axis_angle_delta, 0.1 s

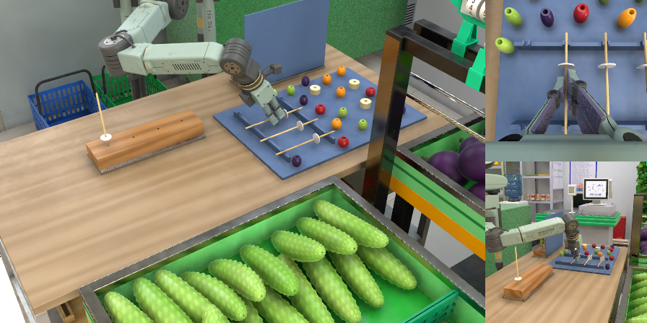R 706 262 38, -21 45 -87, 91 42 0, 3. Base. Camera 2050 -5 934, -78 10 -61, 14 99 -1

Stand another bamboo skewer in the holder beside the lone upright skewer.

position: 0.0 -0.1 1.3; rotation: -0.99 -0.13 0.00 0.1; gripper: 0.0
